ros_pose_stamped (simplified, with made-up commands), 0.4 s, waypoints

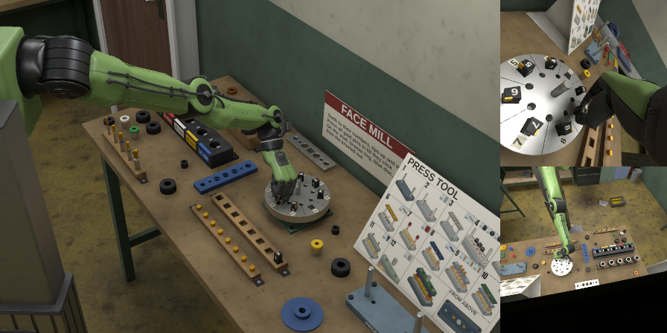R 309 -605 883, -12 17 -98, -82 -58 0, 10, tips 15 28 124, 16 62 126, 6 45 63, -11 44 56. Base. Camera -1043 -579 2063, 78 3 -62, 4 -100 -1
pose: {position: {x: 0.3085, y: -0.6052, z: 0.8826}, orientation: {x: -0.883, y: 0.458, z: 0.092, w: 0.050}}
gripper: {position: 0.0104}
thumb: {thumb_x: 0.0152, thumb_y: 0.0283, thumb_z: 0.1243}
index: {index_x: 0.0155, index_y: 0.0621, index_z: 0.1259}
middle: {middle_x: 0.0061, middle_y: 0.0453, middle_z: 0.0629}
ring: {ring_x: -0.0107, ring_y: 0.0435, ring_z: 0.0559}
base: {forward: 0.0000, left: 0.0000, turn_left: 0.000}

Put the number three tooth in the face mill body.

pose: {position: {x: 0.3057, y: -0.6133, z: 0.9213}, orientation: {x: -0.867, y: 0.480, z: 0.118, w: 0.062}}
gripper: {position: 0.0145}
thumb: {thumb_x: 0.0152, thumb_y: 0.0263, thumb_z: 0.1243}
index: {index_x: 0.0148, index_y: 0.0677, index_z: 0.1258}
middle: {middle_x: 0.0061, middle_y: 0.0437, middle_z: 0.0706}
ring: {ring_x: -0.0099, ring_y: 0.0404, ring_z: 0.0658}
